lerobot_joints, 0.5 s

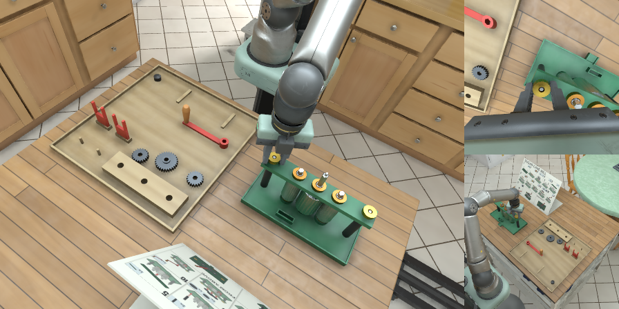R joints -60 33 -44 101 27 58 156, 492 241 142, 0 1 -100, -50 86 1, 29. Torso joints 535. Base. Camera 924 331 718, -54 -25 -81, -54 84 10
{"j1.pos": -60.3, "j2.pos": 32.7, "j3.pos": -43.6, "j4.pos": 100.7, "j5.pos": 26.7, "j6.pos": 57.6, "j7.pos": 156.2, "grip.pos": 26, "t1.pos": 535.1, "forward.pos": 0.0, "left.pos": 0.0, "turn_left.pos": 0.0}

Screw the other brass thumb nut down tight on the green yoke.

{"j1.pos": -59.2, "j2.pos": 32.3, "j3.pos": -42.0, "j4.pos": 100.6, "j5.pos": 25.6, "j6.pos": 57.2, "j7.pos": 150.6, "grip.pos": 40, "t1.pos": 535.2, "forward.pos": 0.0, "left.pos": 0.0, "turn_left.pos": 0.0}
